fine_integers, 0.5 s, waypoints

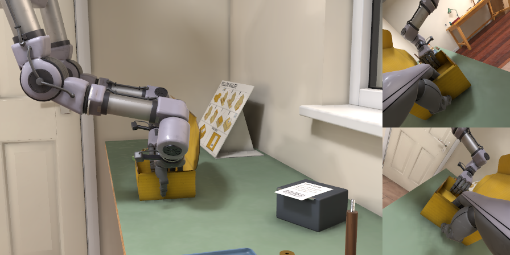R 386 -91 823, -1 20 -98, -7 98 20, 4, tips 15 41 122, 22 60 125, 5 60 125, -12 61 121, -31 63 109. L 368 138 823, 1 -21 -98, -2 98 -21, 4, tips 15 -42 122, 22 -61 125, 5 -60 125, -12 -60 121, -31 -62 109. Base. Camera 366 -1242 1180, 8 98 -16, 100 -9 -1
38554,-9091,82327,1177,-31179,-3195,376,1500,4124,12153,2158,5972,12481,500,6029,12466,-1207,6146,12092,-3148,6334,10949,36751,13801,82340,-312,31209,-3303,374,1470,-4182,12176,2166,-6067,12511,500,-6045,12516,-1194,-6017,12148,-3116,-6179,10926,0,0,0

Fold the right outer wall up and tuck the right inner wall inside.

38433,-8974,81872,1072,-31312,-1933,0,1603,4871,11952,2058,5172,12181,500,5611,12350,-1207,6041,12085,-3174,6155,10930,36722,13469,82060,-1154,31290,-1971,0,1557,-4970,11898,2059,-4980,12173,500,-5777,12416,-1194,-5717,12048,-3121,-6002,10897,7,-10,-1
